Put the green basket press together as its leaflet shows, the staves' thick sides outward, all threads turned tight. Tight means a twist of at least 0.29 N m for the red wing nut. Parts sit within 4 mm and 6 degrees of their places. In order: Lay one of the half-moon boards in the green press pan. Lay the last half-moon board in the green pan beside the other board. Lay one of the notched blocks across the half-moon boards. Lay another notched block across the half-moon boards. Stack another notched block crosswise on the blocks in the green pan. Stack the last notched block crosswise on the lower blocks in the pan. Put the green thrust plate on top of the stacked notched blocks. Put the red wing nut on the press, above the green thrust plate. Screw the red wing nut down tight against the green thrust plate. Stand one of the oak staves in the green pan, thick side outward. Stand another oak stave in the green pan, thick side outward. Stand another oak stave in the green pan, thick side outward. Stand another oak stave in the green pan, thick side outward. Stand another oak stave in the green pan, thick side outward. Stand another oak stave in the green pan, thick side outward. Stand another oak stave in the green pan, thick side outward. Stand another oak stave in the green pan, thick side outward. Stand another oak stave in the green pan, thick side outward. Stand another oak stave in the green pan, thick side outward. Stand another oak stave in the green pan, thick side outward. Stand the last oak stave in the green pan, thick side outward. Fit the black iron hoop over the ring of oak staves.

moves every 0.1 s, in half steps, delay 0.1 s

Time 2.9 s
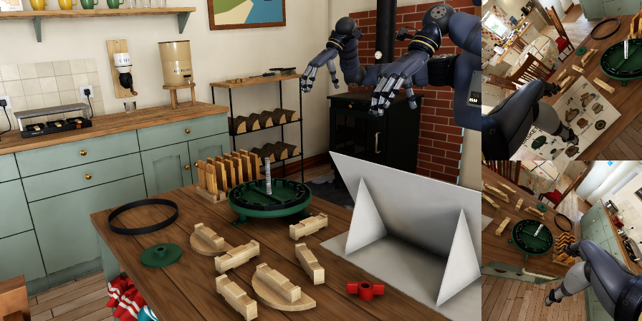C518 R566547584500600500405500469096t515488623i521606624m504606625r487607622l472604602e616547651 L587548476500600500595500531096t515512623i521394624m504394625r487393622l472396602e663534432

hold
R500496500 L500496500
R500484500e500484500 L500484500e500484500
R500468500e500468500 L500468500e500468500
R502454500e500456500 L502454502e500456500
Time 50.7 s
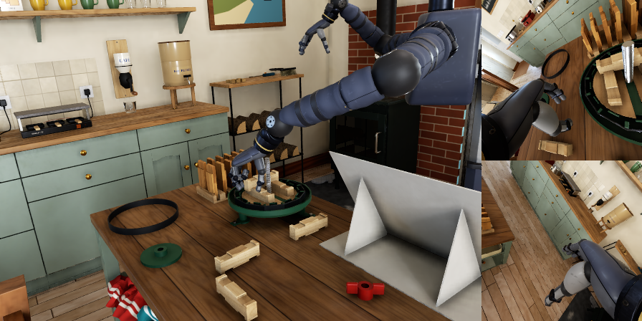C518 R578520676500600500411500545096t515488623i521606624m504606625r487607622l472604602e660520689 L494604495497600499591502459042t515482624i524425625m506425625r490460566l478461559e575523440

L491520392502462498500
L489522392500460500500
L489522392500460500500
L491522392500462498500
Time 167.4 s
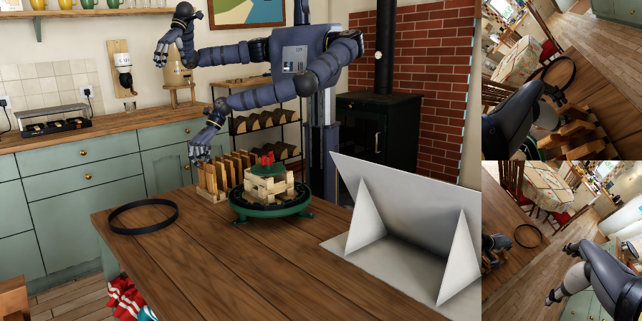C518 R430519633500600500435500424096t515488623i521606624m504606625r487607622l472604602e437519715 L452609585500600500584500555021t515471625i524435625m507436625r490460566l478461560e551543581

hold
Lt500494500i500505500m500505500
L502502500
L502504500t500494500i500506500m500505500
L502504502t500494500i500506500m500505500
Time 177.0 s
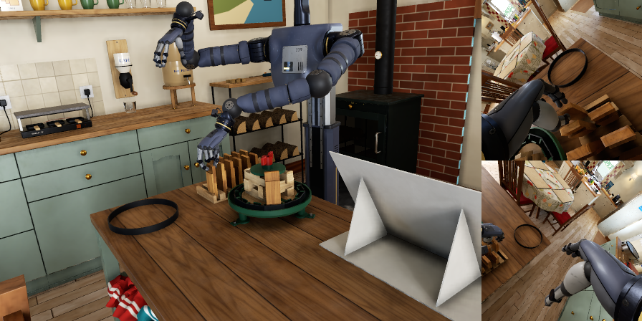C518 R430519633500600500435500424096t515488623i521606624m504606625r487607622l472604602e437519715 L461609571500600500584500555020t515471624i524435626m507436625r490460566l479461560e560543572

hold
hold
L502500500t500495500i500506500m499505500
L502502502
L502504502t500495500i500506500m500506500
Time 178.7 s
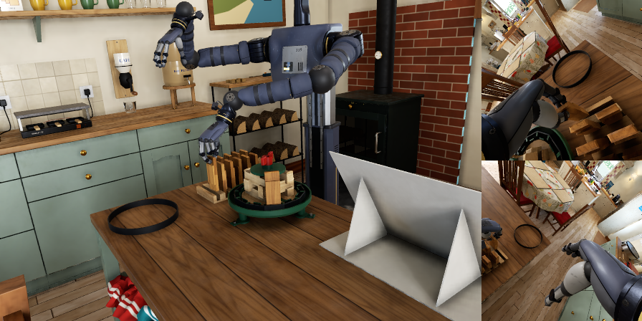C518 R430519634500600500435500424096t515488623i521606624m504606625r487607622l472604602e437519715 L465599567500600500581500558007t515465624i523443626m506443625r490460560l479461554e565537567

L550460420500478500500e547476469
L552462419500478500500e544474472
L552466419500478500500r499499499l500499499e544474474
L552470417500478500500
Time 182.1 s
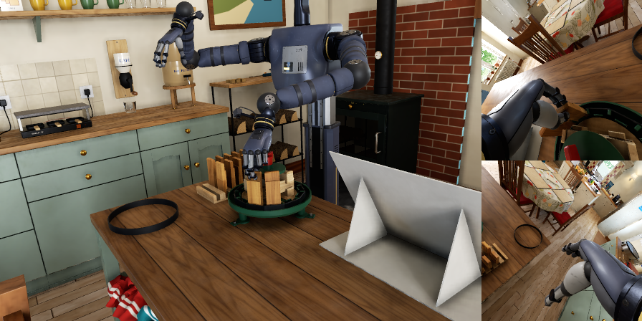C518 R430519633500600500435500424096t515488623i521606624m504606625r487607622l472604602e437519715 L499599515499600499545501589011t514467625i524441626m506441626r490457556l478458551e588535558

Lt500504500i500496500m500496500
Li500494500m500494500r500502504l500502504
Li500496500m500496500r500501503l500501503
Lt501501500r500502507l501502506
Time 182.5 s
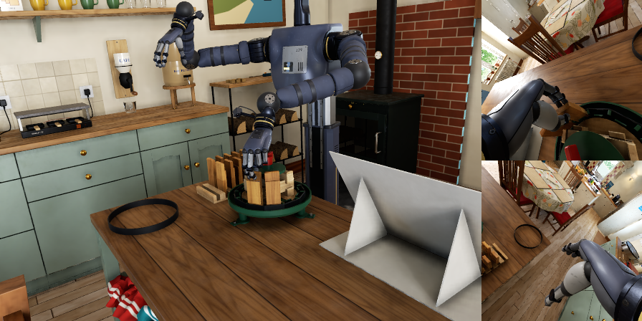C518 R430519633500600500435500424096t515488623i521606624m504606625r487607622l472604602e437519715 L499599515499600499545501589020t514471624i524436625m506436626r490458559l478460553e588535558

Lr500501504
Lr500500504l500500503
L500498500r500500502l500500502
L500482502r500500502l500500502
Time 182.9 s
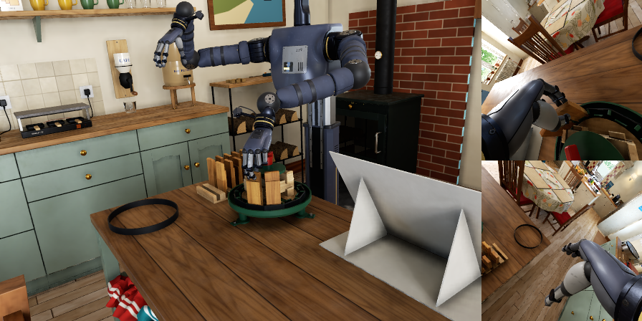C518 R430519633500600500435500424096t515488623i521606624m504606625r487607622l472604602e437519715 L499598515499600499545501589020t515471624i524436625m506435626r490459564l478460558e588535558

L497464507500502500500e501478494
L487462529500508500500r500501501
L474470556500514500500r500501501
L463474578500518498500r500501501
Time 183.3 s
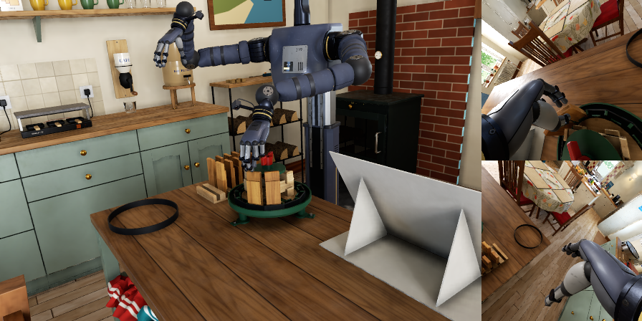C518 R430518633500600500435500424096t515488623i521606624m504606625r487607622l472604602e437519715 L496592521499600499550501587021t515471624i524436625m506435626r490460565l479461559e588532557

L456474591500522500500
L453480598502524500500e474492505
L453488600502524500500e471494507
L453500600502524500500e463500511
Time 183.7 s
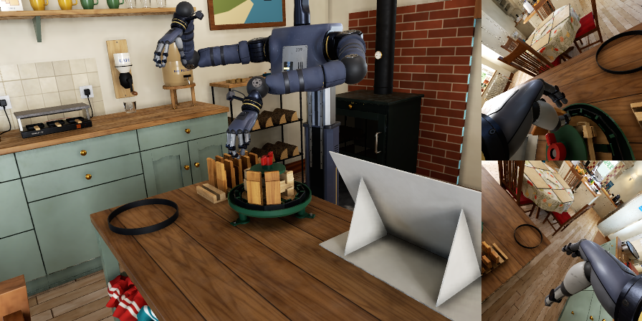C518 R430518633500600500435500424096t515488623i521606624m504606625r487607622l472604602e437519715 L486587541499600499564501577021t515471624i524436625m506435626r490460566l479461559e583531558

L455516598502524500500e460512515
L454526596500524500500e458516518
L456532595500524500500e455522522
L458536593502522500500e456522524
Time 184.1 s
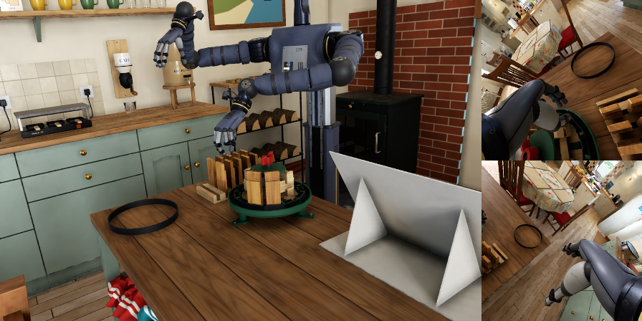C518 R430519633500600500435500424096t515488623i521606624m504606625r487607622l472604602e437519715 L476592562500600499576501565021t515471624i524436625m506435626r490460566l479461559e574534562

L461538586502520500500
L471538562500516500500
L482534536500510500500
L495524515
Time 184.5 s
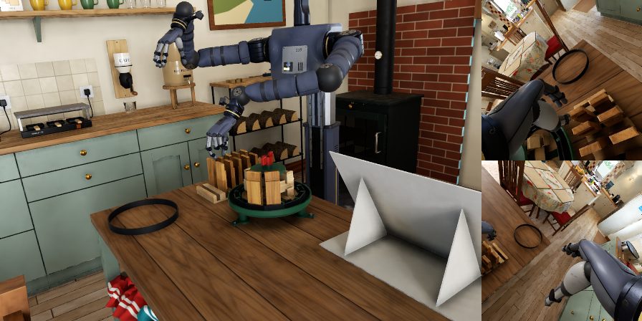C518 R429519634500600500435500424096t515488623i521606624m504606625r487607622l472604602e437519715 L469600576500600500583500555021t515471624i524436625m506435626r490460566l479461559e567538567

L499510504
L500502500
hold
hold
L502516500
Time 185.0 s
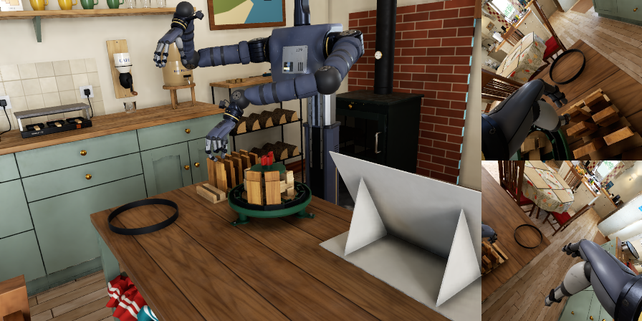C518 R430518633500600500435500424096t515488623i521606624m504606625r487607622l472604602e437519715 L469601576500600500584500555021t515471624i524436625m506435626r490460566l479461559e567539567

L502530500
L502536500
L500528500500500502500
L500518500
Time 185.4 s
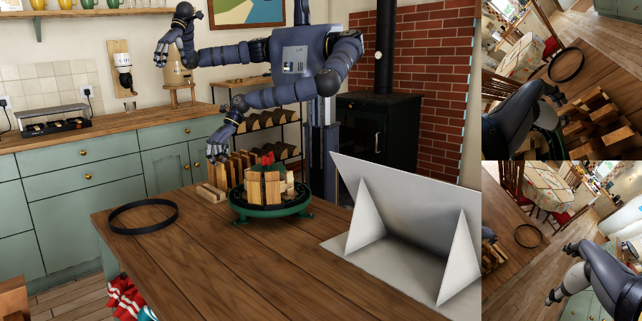C518 R430519633500600500435500424096t515488623i521606624m504606625r487607622l472604602e437519715 L469607576500600500584500555021t515471624i524436625m506435626r490460566l479461559e567543568

hold
hold
hold
L500500500t500495500i500505500m500506500
L502502502
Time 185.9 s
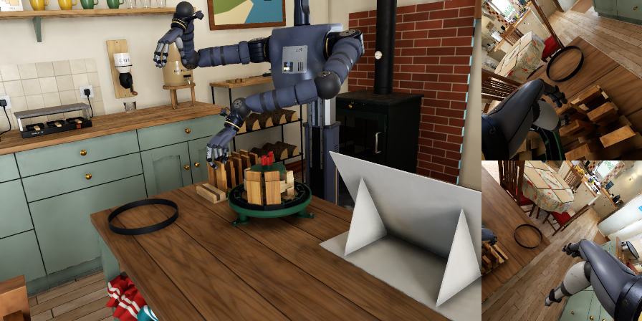C518 R430519633500600500435500424096t515488623i521606624m504606625r487607622l472604602e437519715 L469609576499600500584500555019t515470625i524436626m506436626r490460566l479461559e567544569

L502504502t500495500i500505500m500506500
Lt500495500i500506500m500506500
L502502500t500495500i500505500m500506500
Lt500499500i500502500m500502499
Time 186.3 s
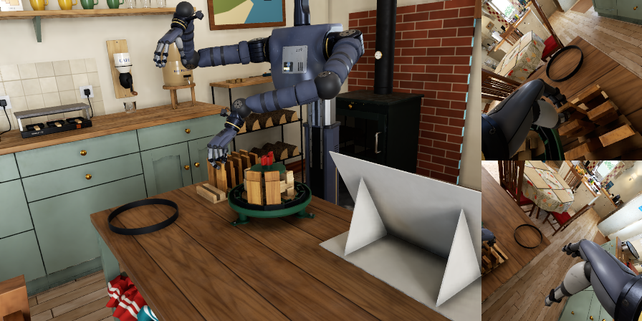C518 R430518633500600500435500424096t515488623i521606624m504606625r487607622l472604602e437519715 L470609576499600500584500555009t515467625i524443626m506443627r490460566l479461559e567544569

Lt500493498i499502499m500503498
L500502500t501487495i499504497m500505496r500500497l500500498
Lt501483494i499506497m500507496l501500497
Li499507497r500500497
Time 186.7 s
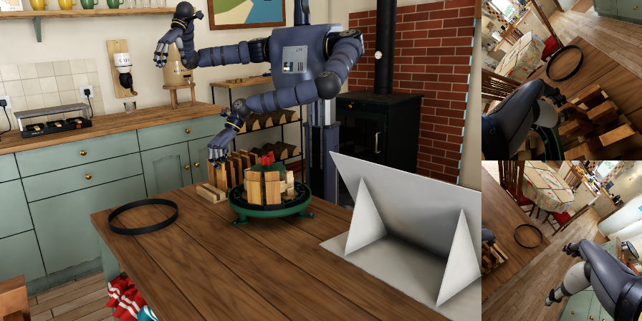C518 R430519633500600500435500424096t515488623i521606624m504606625r487607622l472604602e437519715 L470610576500600500584500555007t516465624i524442625m507443625r490460564l479461557e567544569

L500486500m499508497r500500497l501499498e497486496
L500460500r500500497l500500498
L500428500500504500500r500500497l500500498
L500404502500512500500r500500497l500500498
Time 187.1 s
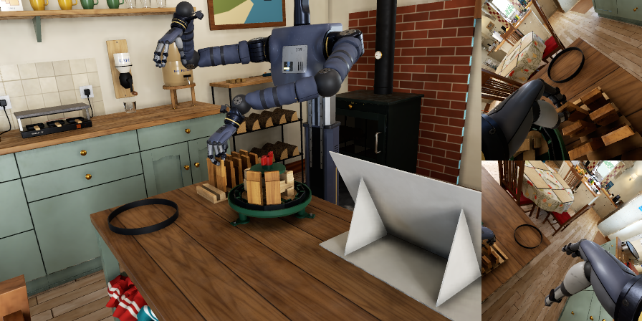C518 R430519633500600500435500424096t515488623i521606624m504606625r487607622l472604602e437519715 L470602576500600500584500554007t515465624i524442625m506443626r490460560l479460555e568539567

L500390500500518500500e510438476
L502386500500520500500r500499498l500499498e510434478
L500386500500522500500e511436482
L502390498500522498500
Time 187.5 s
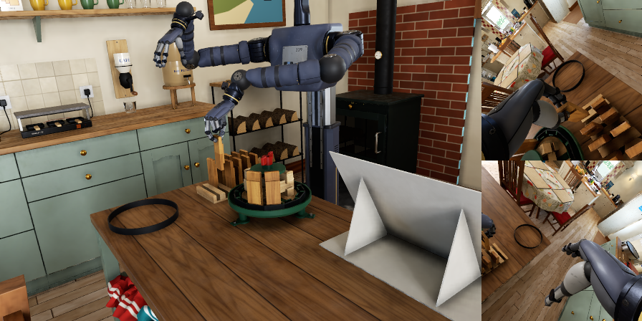C518 R430519633500600500435500424096t515488623i521606624m504606625r487607622l472604602e437519715 L470578576499600500591501541007t515465624i524442625m506443626r491459558l479459552e570526562

L514402487500524498500r499499499l500499499
L537420471500526500500
L562442452502526500500
L580462437502526500500r500499499l500500499
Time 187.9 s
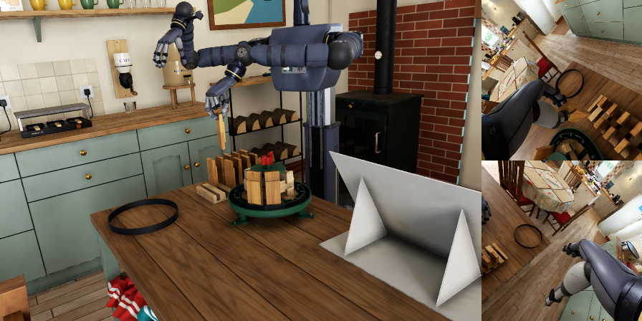C518 R429519634500600500435500424096t515488623i521606624m504606625r487607622l472604602e437519715 L477560571500600500597500524007t515465624i524442625m506443626r490459557l478458552e579519558

L587480431502524500500e595494475
Re500500500 L589492431500524500500
L587496431500524500500
L589498431500522500500
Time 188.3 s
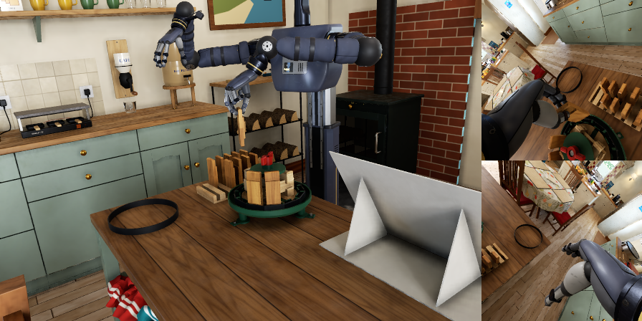C518 R430518633500600500435500424096t515488623i521606624m504606625r487607622l472604602e437519715 L496557556499600500600501506007t515465624i524442625m506443626r490458556l478458551e600518554

L589500431502522500500
L589498429502522500500
L589502429500522498500
L589506429500524498500
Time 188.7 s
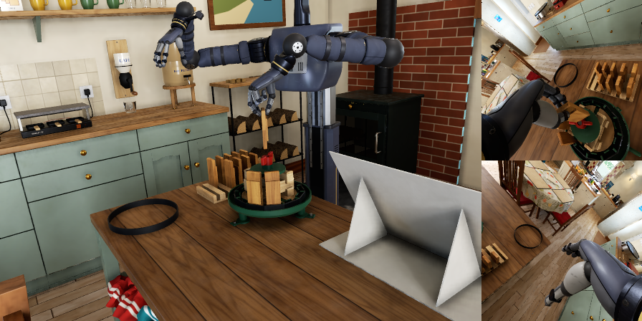C518 R430519633500600500435500424096t515488623i521606624m504606625r487607622l472604602e437519715 L515557541499600501600501490007t515465624i524442625m506443626r490458556l478458551e615521554

L585516432500526500500
L582528436500528500500e536510508
L566550449500528500500e519512505
L541574468500524498500
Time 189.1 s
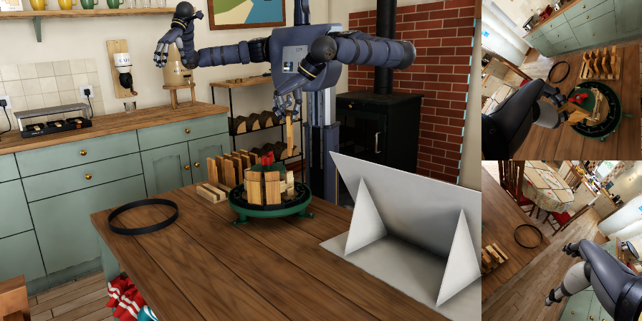C518 R430518633500600500435500424096t515488623i521606624m504606625r487607622l472604602e437519715 L533564528499600501596501471007t515465624i524442625m506443626r490458556l478458551e623523556

L518592485500522498500
L503600495500522500500
L500592500498518500500
L500568502498510500500
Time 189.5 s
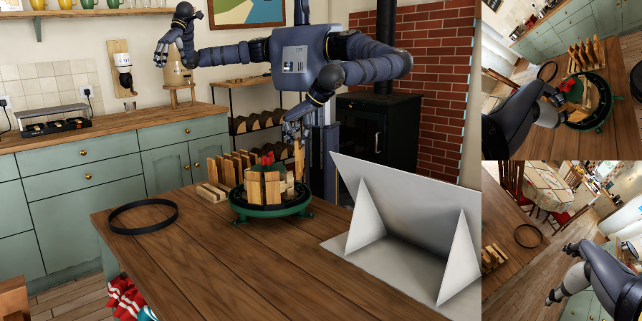C518 R430519633500600500435500424096t515488623i521606624m504606625r487607622l472604602e437519715 L535584526500600501590501456007t515465624i524442625m506443626r490458556l478458551e620532557

L500540500
L500518502
hold
L500500500
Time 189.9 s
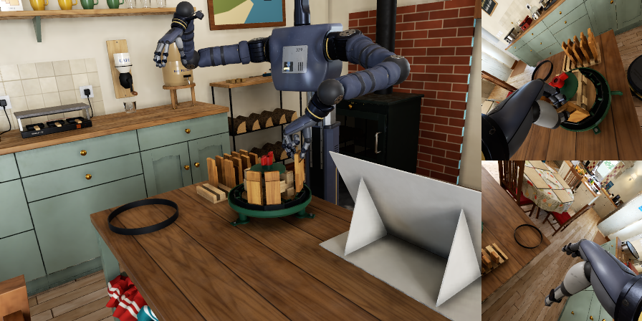C518 R430518633500600500435500424096t515488623i521606624m504606625r487607622l472604602e437519715 L535590527499600501589501455007t515465624i524442625m506443626r490458556l478458551e619534557

hold
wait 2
L500506502498504500500
L500514502498508500500
L500518500498506500500
